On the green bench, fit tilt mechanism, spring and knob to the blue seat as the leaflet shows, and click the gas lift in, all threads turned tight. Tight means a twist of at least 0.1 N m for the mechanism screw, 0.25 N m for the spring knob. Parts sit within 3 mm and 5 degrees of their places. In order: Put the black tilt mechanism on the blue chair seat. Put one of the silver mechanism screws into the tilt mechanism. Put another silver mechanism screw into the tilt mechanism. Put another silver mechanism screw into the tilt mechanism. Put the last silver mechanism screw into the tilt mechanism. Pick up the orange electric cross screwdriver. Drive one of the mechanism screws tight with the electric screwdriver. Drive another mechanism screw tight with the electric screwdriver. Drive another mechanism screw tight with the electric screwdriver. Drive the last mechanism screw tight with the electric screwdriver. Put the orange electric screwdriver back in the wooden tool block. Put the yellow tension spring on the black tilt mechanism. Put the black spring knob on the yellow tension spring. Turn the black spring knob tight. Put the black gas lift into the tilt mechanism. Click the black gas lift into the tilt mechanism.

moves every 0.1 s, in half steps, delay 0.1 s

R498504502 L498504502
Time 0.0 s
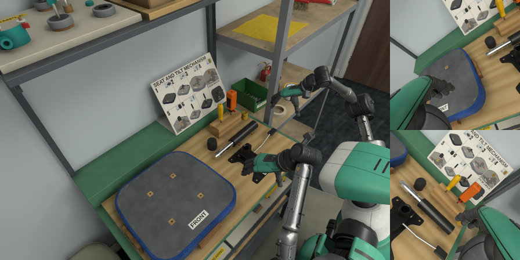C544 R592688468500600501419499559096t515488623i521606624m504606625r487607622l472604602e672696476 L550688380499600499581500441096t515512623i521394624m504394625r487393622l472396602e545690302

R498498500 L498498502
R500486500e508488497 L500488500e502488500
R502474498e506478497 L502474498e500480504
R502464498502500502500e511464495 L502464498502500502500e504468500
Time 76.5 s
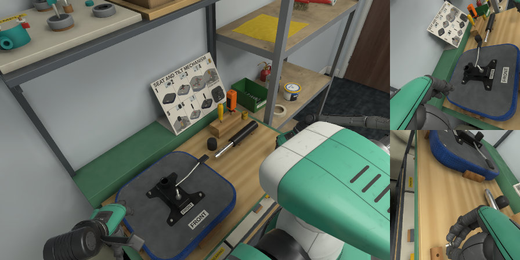C544 R589737445500600501401500485003t514538624i524557625m507555625r490541559l478540554e667657397 L449656319500600500498500400096t515512623i521394624m504394625r487393622l472396602e472658233

R393476483
R393480483
R393482483500500500500
R393482481
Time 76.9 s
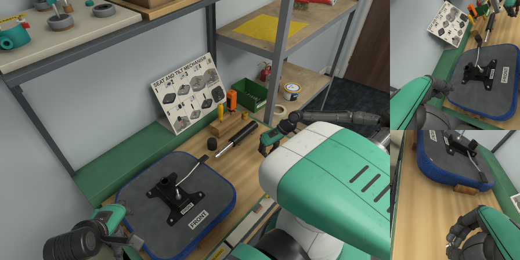C544 R568730442500600500401500485003t514538624i523557625m507555625r490542560l478540554e661659407 L449656320500600500498500400096t515512623i521394624m504394625r487393622l472396602e472658233

R393482481t501504499r500500501
R393480483
R393480483
R393480483e419518553
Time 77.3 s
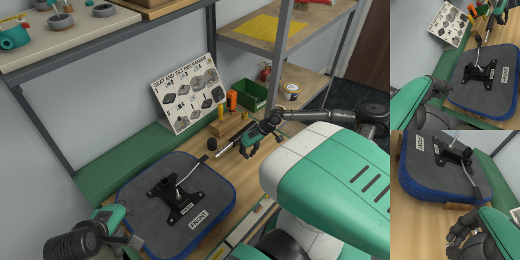C544 R545725437500600500401500485003t515538624i523557625m507554625r490542560l478540554e648665420 L449656319500600500498500400096t515512623i521394624m504394625r487393622l472396602e472658233

R393482483502500500500
R393480483
R393482481
R391480483i500497499r500500499
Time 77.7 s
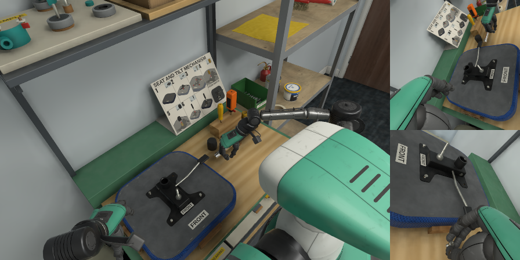C544 R523721434501600500401501485003t515538624i523557625m507554625r490542561l478540554e630669430 L449656320500600500498500400096t515512623i521394624m504394625r487393622l472396602e472658233

R393480483
R393482481e398496514
R393482481e394488508
R393480481
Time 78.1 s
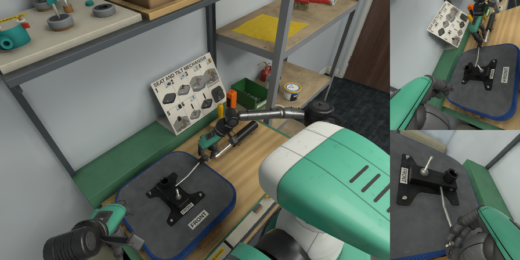C544 R500716430501600500401501485002t515538624i524557625m507554625r490542560l478540554e608670435 L449656320500600500498500400096t515512623i521394624m504394625r487393622l472396602e472658233

R393482483
R393480483
R393484483
R397492484
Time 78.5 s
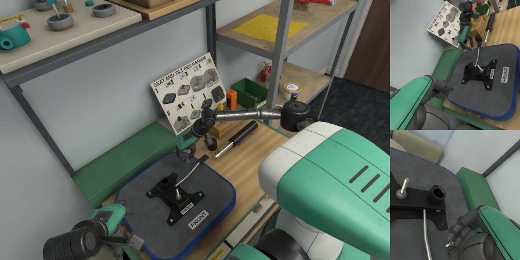C544 R477712425501600499401501485002t515538624i524557625m507554625r490541560l478540554e585669433 L449656320500600500498500400096t515512623i521394624m504394625r487393622l472396602e472658233

R419528486
R445566491
R474582499e476526483
R494576501502500502500e495522493
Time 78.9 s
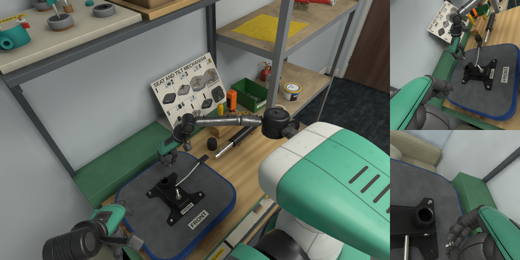C544 R460716422501600499401501485002t515538624i524557625m507554625r490542560l478540554e567671426 L449656319500600500498500400096t515512623i521394624m504394625r487393622l472396602e472658233

R504556502
R504538500
R502518502
hold
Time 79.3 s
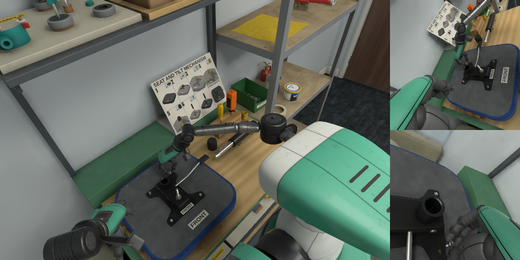C544 R459728422500600500401500485002t515538624i524557625m507554625r490542560l478540554e566676425 L449656320500600500498500400096t515512623i521394624m504394625r487393622l472396602e472658233

hold
hold
R508506499
R514510498
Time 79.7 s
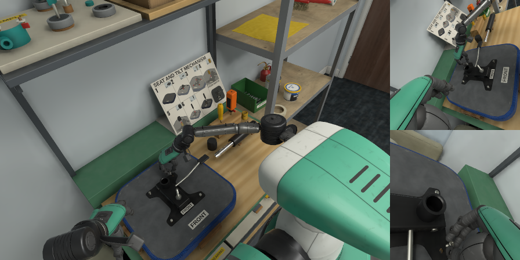C544 R459728422500600500401500485002t515538624i524557625m507554625r490542560l478540554e566676425 L449656320500600500498500400096t515512623i521394624m504394625r487393622l472396602e472658233

R512512497
R506512501
R500512502
R498512502
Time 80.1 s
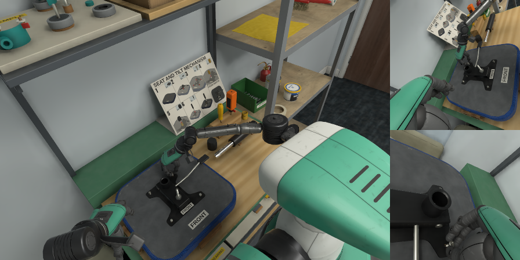C544 R461731422500600500401500485002t515538624i524557625m507554625r490542560l478540554e569677426 L449656320500600500498500400096t515512623i521394624m504394625r487393622l472396602e472658233

R498508500
hold
hold
R500504500
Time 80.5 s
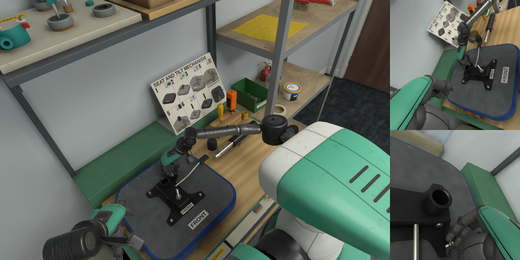C544 R461732422500600500401500485002t515538624i524557625m507554625r490542560l478540554e568678425 L449656319500600500498500400096t515512623i521394624m504394625r487393622l472396602e472658233

R500508500
hold
hold
hold
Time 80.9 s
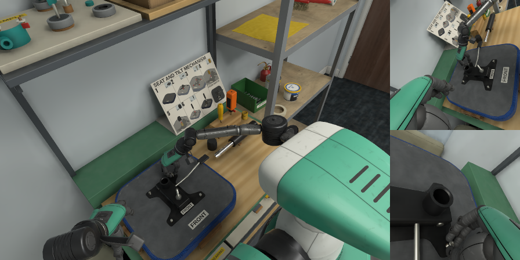C544 R461733422500600500401500485002t515538624i524557625m507554625r490542560l478540554e568678425 L449656320500600500498500400096t515512623i521394624m504394625r487393622l472396602e472658233

R500504500
R500506500t501503500i499498500m500499500
Rt500501500i500499500m500499500
R500504500t500500499i500501500m500501500
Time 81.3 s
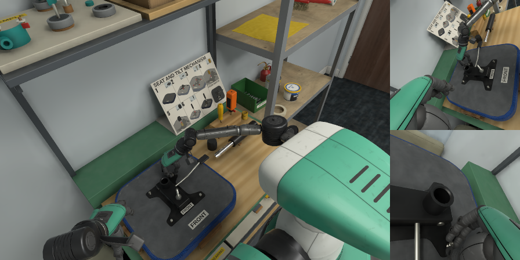C544 R461733422500600500401500485003t515537625i524557625m507554625r490542560l478540554e568678425 L449656320500600500498500400096t515512623i521394624m504394625r487393622l472396602e472658233

Rt500499500i500502500m500502500
Rt500498500i500503500m500503500
Rt500498500i500503500m500503500
Rt500494500i500506500m500507500r500500501l500500501
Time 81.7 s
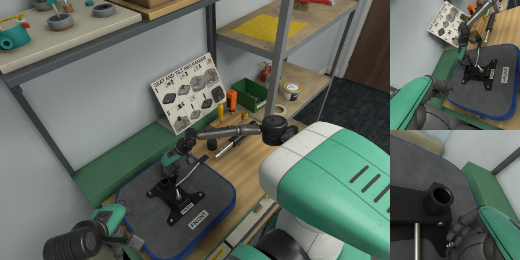C544 R461733422500600500401500485007t515536624i524559625m507557625r490542560l478540554e568678425 L449656319500600500498500400096t515512623i521394624m504394625r487393622l472396602e472658233

Rt500493500r500500502l500500502
Rt500493500i500505500l500500503
Rt501494500i500504501r500500502l500500502
Rt501497500r500500502l500500502
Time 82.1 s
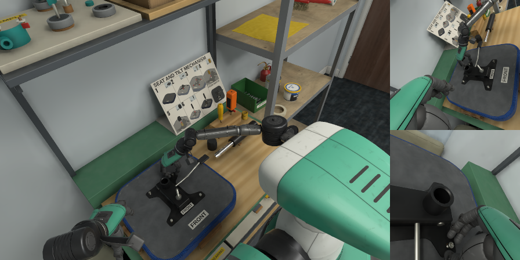C544 R461733422500600500401500485018t515530624i524564625m507563625r490541562l478540557e568678425 L449656319500600500498500400096t515512623i521394624m504394625r487393622l472396602e472658233

Rt500501500i500503501r500500502
Ri500503501r500500502
Rl501500501
hold
R500500500t500497500i500507500m500504500r500499501
R500480500t500491500i500514500m500510500l500499501
R502456504500502500500t500490500i500515499m500511500r500499501
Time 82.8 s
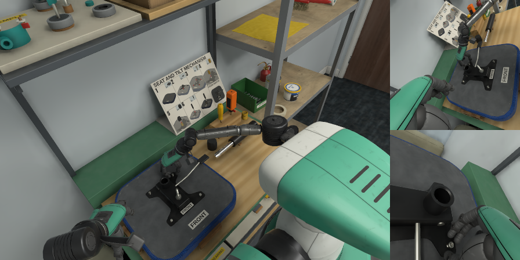C544 R461733422500600500401500485021t515529624i523566626m507564625r490541565l479540559e568678425 L449656319500600500498500400096t515512623i521394624m504394625r487393622l472396602e472658233

R514434520500506500500i500505500
R532426538500512500500i500498500e533458524
R549438560500518500500e551460528
R561460578500524500500
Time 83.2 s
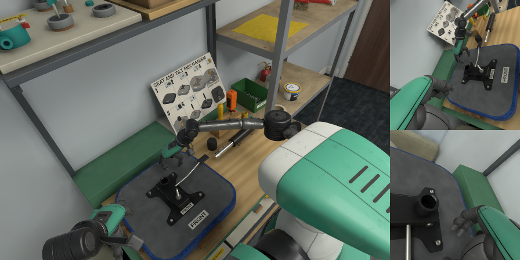C544 R464720426500600500401500489041t515520624i523577625m507574625r490540566l478539559e572673428 L449656319500600500498500400096t515512623i521394624m504394625r487393622l472396602e472658233

R568472587500526500500
R568474587500526500500
R568474585500526498500
R568476585500526498500e553478512
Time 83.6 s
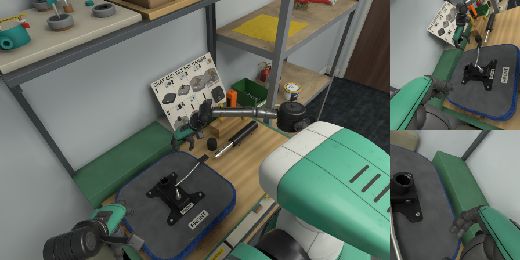C544 R477713444499600500400499507040t515519624i523575625m507575625r490540566l478539559e586669433 L449656320500600500498500400096t515512623i521394624m504394625r487393622l472396602e472658233

R568474585500524500500
R568474585500526500500
R568474587500526500500
R566474586500526500500
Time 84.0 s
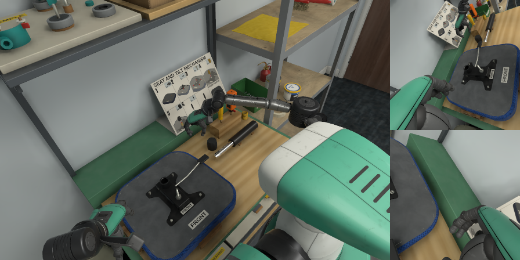C544 R492707462500600500403500526040t515519624i523575625m507575625r490540566l478539559e597666435 L449656319500600500498500400096t515512623i521394624m504394625r487393622l472396602e472658233

R568476585500526498500e534482500
R568476585500526498500e526480501
R568474585500526500500e526482499
R568476585500526500500
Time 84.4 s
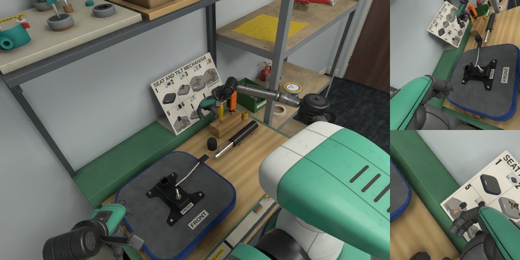C544 R506701480500600500410500544040t515519624i523575625m507575625r490540566l478539559e605663436 L449656320500600500498500400096t515512623i521394624m504394625r487393622l472396602e472658233

R566474586502526500500
R568474587502526498500
R568474585500526498500
R567474582500524500500
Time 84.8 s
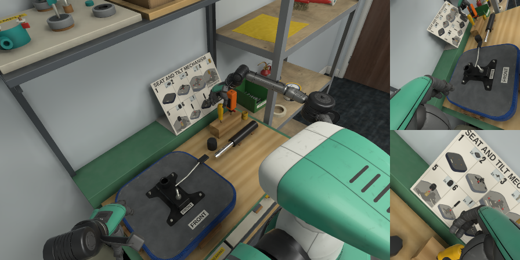C544 R520695499500600500420500560040t515519624i523575625m507575625r490540566l478539559e608661435 L449656320500600500498500400096t515512623i521394624m504394625r487393622l472396602e472658233

R563474580502524500500
R559476576502522498500
R547482560502518498500
R533490540502514500500
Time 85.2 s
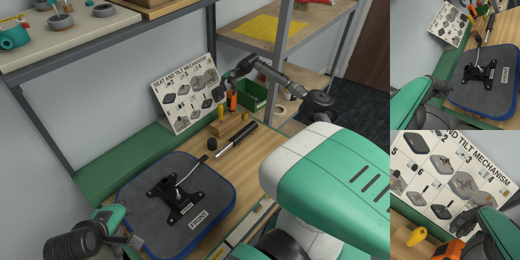C544 R534690516500600500432500573040t515519624i523575625m507575625r490540566l478539559e604659436 L449656320500600500498500400096t515512623i521394624m504394625r487393622l472396602e472658233

R516496520
R505500507
hold
hold
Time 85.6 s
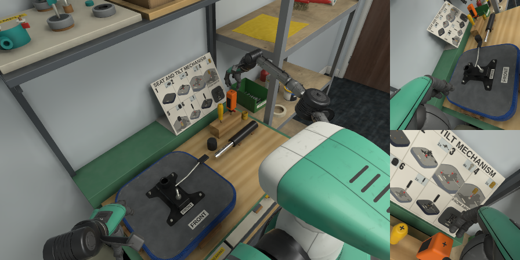C544 R538688521500600500436499577040t515519624i523575625m507575625r490540566l478539559e602658435 L449656320500600500498500400096t515512623i521394624m504394625r487393622l472396602e472658233

Rt500499500i500501500
Rt500492502i500509502m500505501r500499505l501499501
Rt500481502i499520502m499515502r499501525l502497513
Rt500474500i498524500m498525501r497526550l499509538
Rt500476497i498521497m498526499r497554551l493541547
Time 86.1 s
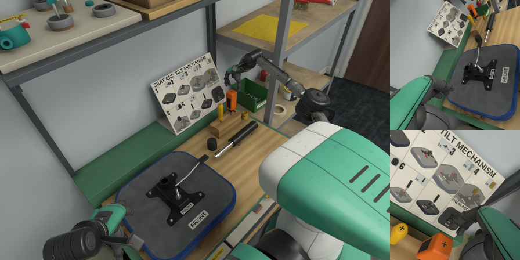C544 R538688521500600501436499577065t515507626i523589628m506584627r490538581l480536567e602658435 L449656320500600500498500400096t515512623i521394624m504394625r487393622l472396602e472658233

Ri498512497m498518498r498564530l491563531
Ri499506498r500539508l494555507
Rr501519498l499528495
Rr500508498l501510495
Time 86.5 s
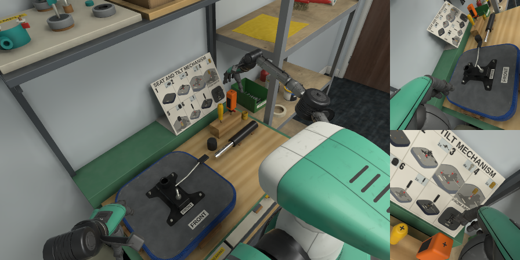C544 R538688521500600501436499577096t515488623i521605624m504606625r487600623l471597606e602658435 L449656320500600500498500400096t515512623i521394624m504394625r487393622l472396602e472658233

R494510501500496500500t501505501i500494501m500494500r500498499l501497501
R483526504498490500500t501511501i500489501m500488500r500489500
R477548505498488500500t500509501i500488500m500488500l500495502
R483568504500492500500t500506500m500495500r500496500e486516500
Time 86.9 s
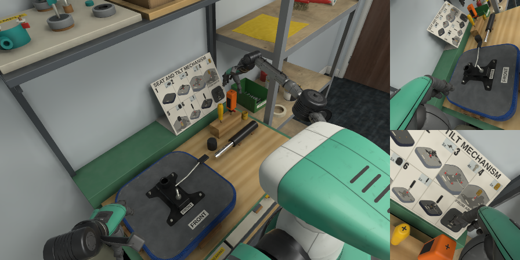C544 R536691522500600500433500574087t515495624i521596627m504598625r488596622l473594607e599658435 L449656319500600500498500400096t515512623i521394624m504394625r487393622l472396602e472658233

R494576501t500504500i500500499m500496500r500498500
R500568500t500505500i500500501m500498500
R502560500t500502500i500500501
R502550500t500501500i500499500
